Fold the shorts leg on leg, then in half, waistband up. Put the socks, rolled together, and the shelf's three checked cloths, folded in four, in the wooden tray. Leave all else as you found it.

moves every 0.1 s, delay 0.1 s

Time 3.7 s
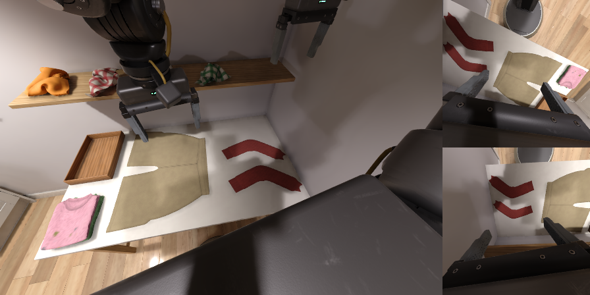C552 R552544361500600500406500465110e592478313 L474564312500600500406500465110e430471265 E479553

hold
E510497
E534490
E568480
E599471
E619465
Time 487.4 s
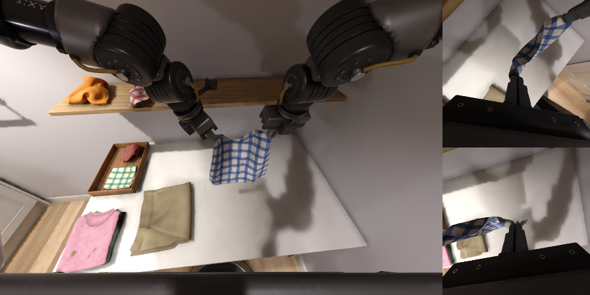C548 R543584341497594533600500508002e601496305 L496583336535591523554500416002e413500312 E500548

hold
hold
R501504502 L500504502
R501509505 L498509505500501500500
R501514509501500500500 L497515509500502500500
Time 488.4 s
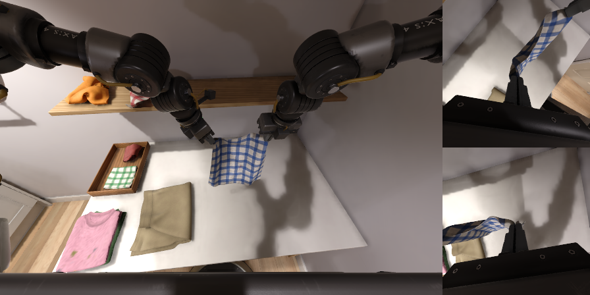C548 R544595347497594534600500509002e600503311 L494594343536591521550500413002e412509317 E500548

R501519511 L497519510500502500500
R501518511 L496519511500502499500
R501518512501500500500e499512507 L496519511500502500500
R501518511e498512507 L496518511500502500500
R501514509501500500500e500511506 L497514508500502500500
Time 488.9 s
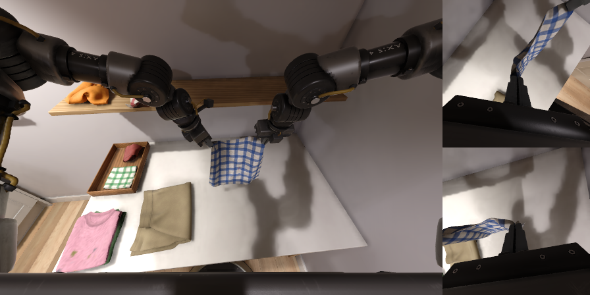C548 R545606354497593536600500509002e599513316 L492605349537591519547500412002e411519321 E500548

R501509506e501507504 L498510506
R501504502 L499505503501501500500
hold
R500500499
L500499499
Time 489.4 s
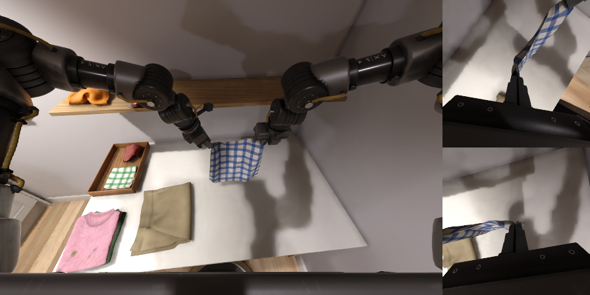C548 R545608356497593537600500509002e599515318 L491609351538591519545500411002e410521322 E500548

hold
hold
hold
L501499499
hold
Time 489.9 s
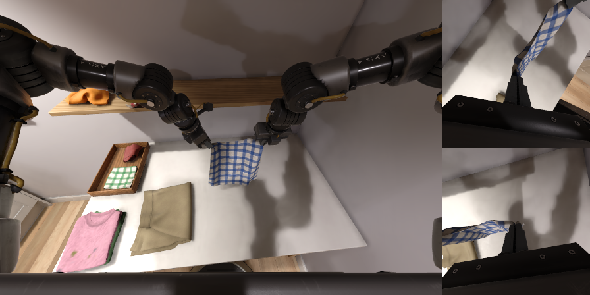C548 R545609356497593537600500509002e599515318 L492608351538591519545500411002e410521322 E500548

hold
hold
hold
hold
hold
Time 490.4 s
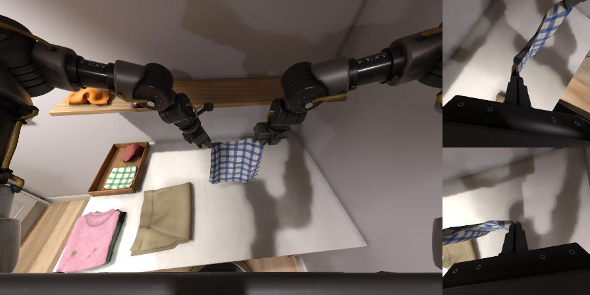C548 R545609356497593537600500509002e599515318 L492608351538591519545500411002e410521322 E500548

hold
hold
hold
hold
L499500500
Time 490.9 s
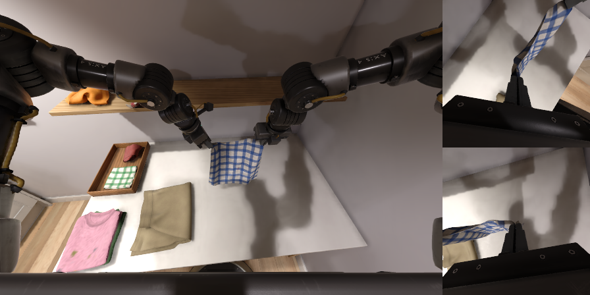C548 R545609356497593537600500509002e599515318 L492608351538591519545500411002e410521322 E500548

R501500501 L498501501
R502501502 L498501501
R502501502 L498501501
R502501501501500501500 L498501502
R502501501 L498501502
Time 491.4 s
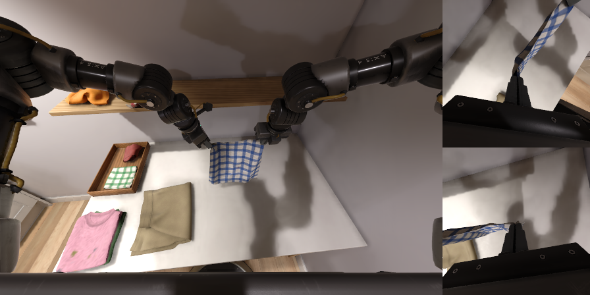C548 R546609356497593537600500509002e600516318 L491609352538591519545500411002e409522322 E500548

R502501502 L498501501
R502500502 L498501501
R502501501 L498501501
R502501501 L497501501499500500500
R502501502 L497501501
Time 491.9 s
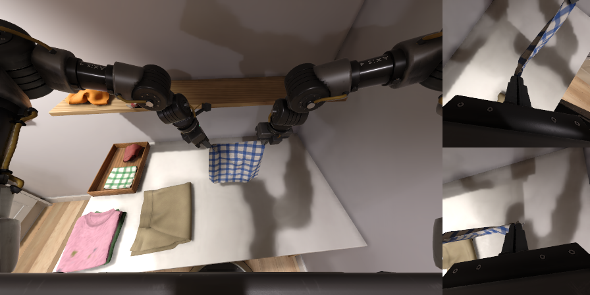C548 R547610357496593538600501509002e602516317 L490610352538591519545500411002e409522322 E500548

R500500500 L500500500500500500500
hold
R500499499
L500499499
hold
